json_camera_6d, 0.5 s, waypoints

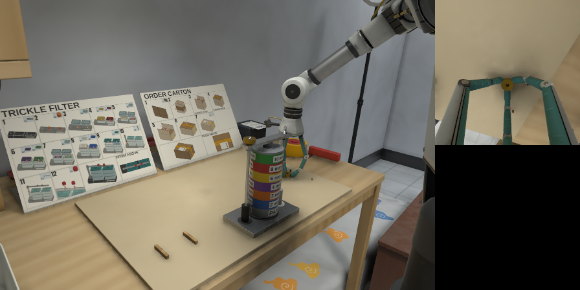R 242 99 1103, -2 94 33, 82 -17 54, 24, tips 0 -19 198, 15 8 199, -16 9 199. Base. Camera 1301, 2 -94 -33
{"arm": {"position": [0.242, 0.099, 1.103], "rotation": [-0.569, -0.280, 0.773, 0.822, -0.170, 0.544], "gripper": 0.024, "thumb": [0.000, -0.019, 0.198], "index": [0.015, 0.008, 0.199], "middle": [-0.016, 0.009, 0.199]}, "base": [0.000, 0.000, 0.000]}

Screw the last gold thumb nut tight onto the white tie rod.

{"arm": {"position": [0.240, 0.062, 1.083], "rotation": [-0.569, -0.280, 0.773, 0.822, -0.170, 0.544], "gripper": 0.009, "thumb": [0.000, -0.010, 0.196], "index": [0.001, 0.003, 0.194], "middle": [-0.002, 0.001, 0.194]}, "base": [0.000, 0.000, 0.000]}
